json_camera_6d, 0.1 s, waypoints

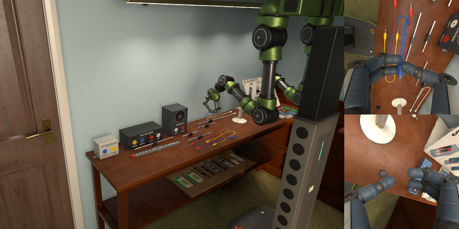R 684 -75 2036, -13 64 76, 32 -70 64, 20, tips 0 -19 129, 12 18 131, -12 18 131. L 247 -15 1711, -11 92 37, -72 -33 61, 1, tips 0 8 126, 12 -9 130, -12 -12 131. Base. Camera 820, 2 -93 -37
{"right": {"position": [0.684, -0.075, 2.036], "rotation": [-0.940, -0.323, 0.112, 0.317, -0.697, 0.643], "gripper": 0.020, "thumb": [0.000, -0.019, 0.129], "index": [0.012, 0.018, 0.131], "middle": [-0.012, 0.018, 0.131]}, "left": {"position": [0.247, -0.015, 1.711], "rotation": [-0.686, 0.200, -0.700, -0.719, -0.333, 0.610], "gripper": 0.001, "thumb": [0.000, 0.008, 0.126], "index": [0.012, -0.009, 0.130], "middle": [-0.012, -0.012, 0.131]}, "base": [0.000, 0.000, 0.000]}

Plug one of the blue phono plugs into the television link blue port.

{"right": {"position": [0.683, -0.076, 2.036], "rotation": [-0.940, -0.323, 0.112, 0.317, -0.697, 0.643], "gripper": 0.021, "thumb": [0.000, -0.019, 0.129], "index": [0.012, 0.019, 0.131], "middle": [-0.012, 0.019, 0.131]}, "left": {"position": [0.226, -0.028, 1.688], "rotation": [-0.671, 0.185, -0.718, -0.729, -0.344, 0.592], "gripper": 0.000, "thumb": [0.000, -0.012, 0.109], "index": [0.012, 0.010, 0.117], "middle": [-0.012, 0.010, 0.116]}, "base": [0.000, -0.001, 0.000]}
